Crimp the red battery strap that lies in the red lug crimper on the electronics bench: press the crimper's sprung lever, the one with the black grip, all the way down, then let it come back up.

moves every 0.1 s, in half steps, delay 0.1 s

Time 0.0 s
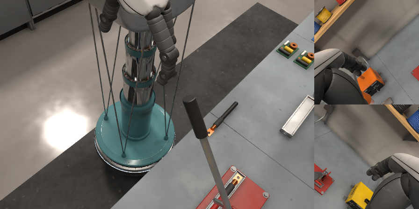C555 R498573321500600500573500432096t515488623i521606624m504606625e418557356 L563569380500600500427500568096t515512623i521394624m504394625e593531452

hold
R506508501500496498500
R512520501498490496500
R522534504497484494500
R530548505495478493500
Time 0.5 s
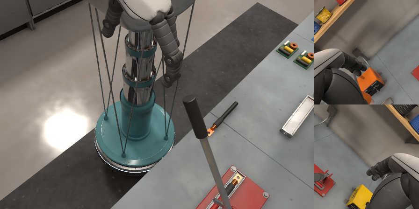C555 R501576321503600499578497437096t515488623i521606624m504606625e420564355 L563569380500600500427500568096t515512623i521394624m504394625e593531452

R536558506495474491500
R540560506495470489500
R540562506495470489500
R540564506493470489500
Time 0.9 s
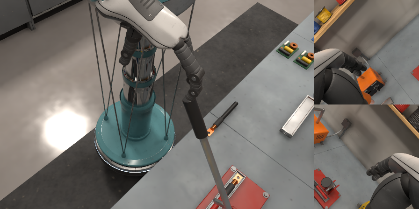C555 R509589323510599496589489455096t515488623i521606624m504606625e424581354 L563569380500600500427500568096t515512623i521394624m504394625e593531452

R538562506493470489500
R536556506495472489500
R530546505497478492500
R522536504497484494500
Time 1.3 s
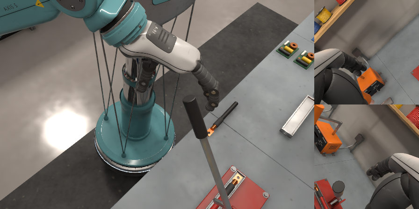C555 R517601324518598495595481474096t515488623i521606624m504606625e427592356 L563569380500600500427500568096t515512623i521394624m504394625e593531452

R514522501498490496500
hold
hold
R498502500
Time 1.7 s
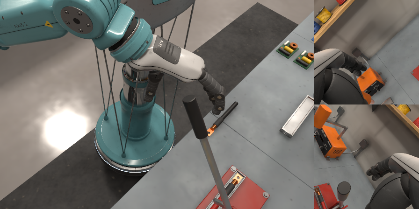C555 R519604324520598495595479478096t515488623i521606624m504606625e428594356 L563569380500600500427500568096t515512623i521394624m504394625e593531452

R498518502
R498536504
R491552511
R482562518
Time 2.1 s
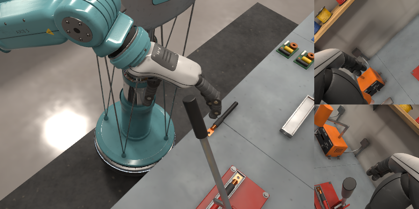C555 R518611325520598496595479478096t515488623i521606624m504606625e426599359 L563569380500600500427500568096t515512623i521394624m504394625e593531452

R471558527
R462550534
R453554543
R446564551
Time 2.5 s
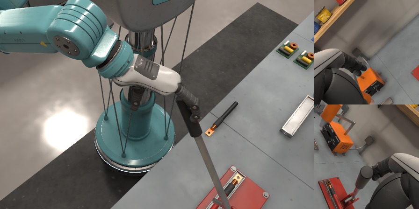C555 R510623332521598495595479478096t515488623i521607624m504606625e420607372 L563569380500600500427500568096t515512623i521394624m504394625e593531452

R444574550i500498501
R449580547
R453586543i500497501
R458590540i500496501
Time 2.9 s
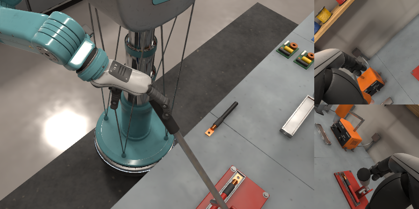C555 R499639342521598495595478478096t515488623i521608623m504606625e413615393 L563569380500600500427500568096t515512623i521394624m504394625e593531452

R462594534
R467596531i501496502
R471598525i500495502
R476598522i500495502
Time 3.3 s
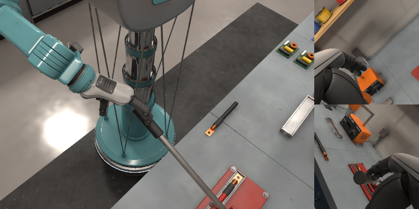C555 R492659349521598495595478478096t515488623i522607624m504607625e412617408 L563569380500600500427500568096t515512623i521394624m504394625e593531452

R484590514
R489578511
R493560505i500496501e517516514
R496544502
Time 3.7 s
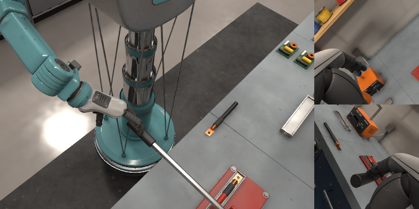C555 R489676352521598495595478478096t515488623i522605624m504607625e414620413 L563568380500600500427500568096t515512623i521394624m504394625e593531452

R498532502
R500526500m501499501
R500524500i499498501m501498501
R500524500
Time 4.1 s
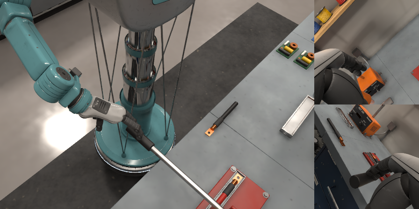C555 R489680352522597494595477478096t515488623i522605624m504608625e416622413 L563568380500600500427500568096t515512623i521394624m504394625e593531452

R500524500i499498500
Rm501496502
hold
Ri499498500m501496502
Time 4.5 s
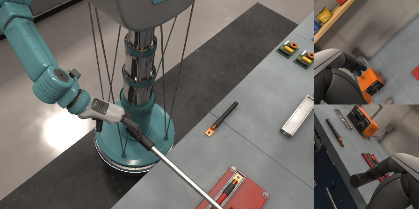C555 R489681352525597494594475479096t515488623i522604625m504608624e416622414 L563568381500600500427500568096t515512623i521394624m504394625e593531452

R500516500i498499500m501496502
R502500500
R502476498i498500500m501495502
R507440493503500508500
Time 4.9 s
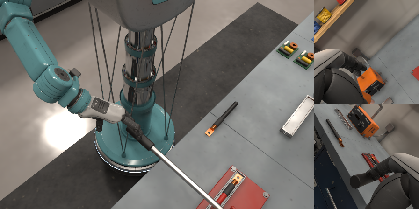C555 R489678352523597495595477478096t515488623i521603625m504606626e415621414 L563569380500600500427500568096t515512623i521394624m504394625e593531452

R509412489i499502499
R516398484
R520396478i500502499
R529396471e500490442
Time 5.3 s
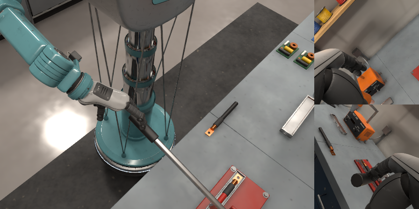C555 R492658349521598495595478478096t515488623i520604625m505604626e411617407 L563568380500600500427500568096t515512623i521394624m504394625e593531452

R534398465m500502499
R538400462
R545404458i500502499m499503499
R551410453i501502499
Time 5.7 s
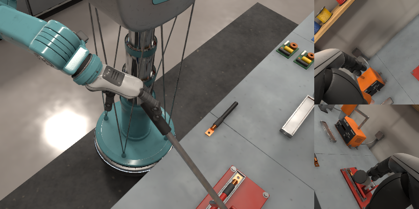C555 R500637341520598495595479478096t515488623i520605624m505605626e414614390 L563568380500600500427500568096t515512623i521394624m504394625e593531452

R554414449
R556422448i501503499
R554434449
R545448458
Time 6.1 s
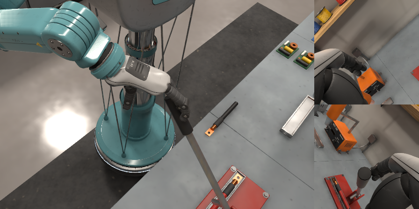C555 R512621330520598496595480478096t515488623i521606624m504606625e421605369 L563569380500600500427500568096t515512623i521394624m504394625e593531452

R535458470
R527452477
R520438484
R507416495i500499500
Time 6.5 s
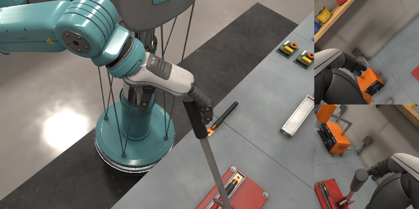C555 R518611325520598496595480478096t515488623i521606624m504606625e426597359 L563569380500600500427500568096t515512623i521394624m504394625e593531452

R493400505
R484398514
R480406520i500503499
R480426520
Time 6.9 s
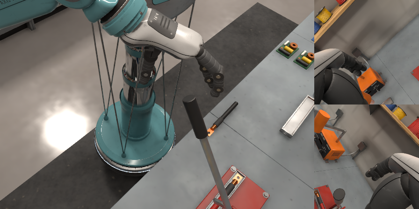C555 R515590327520598495595479478096t515488623i521602626m504606625e425586354 L563569380500600500427500568096t515512623i521394624m504394625e593531452

R484450514
R491474507
hold
hold
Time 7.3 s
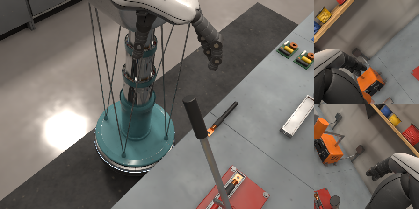C555 R513583330520598495595479478096t515488623i521604625m504606625e425582354 L563569380500600500427500568096t515512623i521394624m504394625e593531452

hold
hold
hold
hold
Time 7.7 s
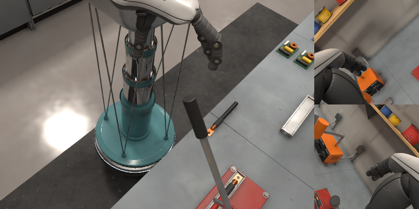C555 R513583329520598495595479478096t515488623i521604625m504606625e425582354 L563569380500600500427500568096t515512623i521394624m504394625e593531452

hold
hold
hold
hold
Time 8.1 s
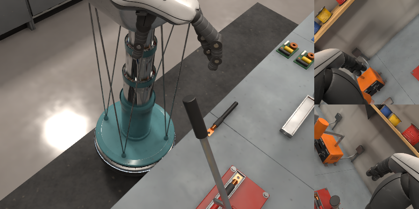C555 R513583329520598495595479478096t515488623i521604625m504606625e425582354 L563569380500600500427500568096t515512623i521394624m504394625e593531452

done
